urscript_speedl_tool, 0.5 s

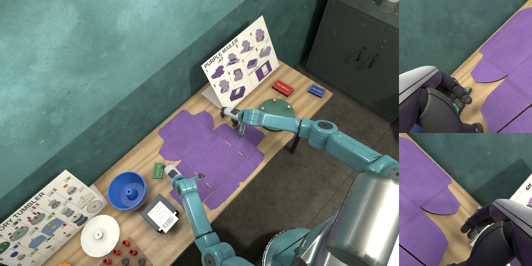R 6 1241 696, -14 98 14, -68 -20 70, 56, tips 15 11 124, 21 82 126, 4 82 125. L -266 1240 421, -17 97 17, 68 24 -70, 35, tips 16 -23 124, 21 -72 125, 4 -75 125. Base. Camera 2067, -10 89 45, 99 11 0

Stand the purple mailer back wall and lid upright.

speedl(in_tool([0.001, 0.000, 0.003, 0.00, 0.00, 0.00]), a=5) # right
rq_move(106) # right
set_thumb([0.000, 0.000, 0.000]) # right
set_index([0.000, 0.000, 0.000]) # right
set_middle([0.000, 0.000, 0.000]) # right
speedl(in_tool([0.001, 0.001, 0.003, 0.00, 0.00, 0.00]), a=5) # left
rq_move(147) # left
set_thumb([-0.001, 0.009, 0.002]) # left
set_index([0.000, -0.006, 0.002]) # left
set_middle([0.000, 0.000, 0.002]) # left
set_base([0.000, 0.000, 0.000])
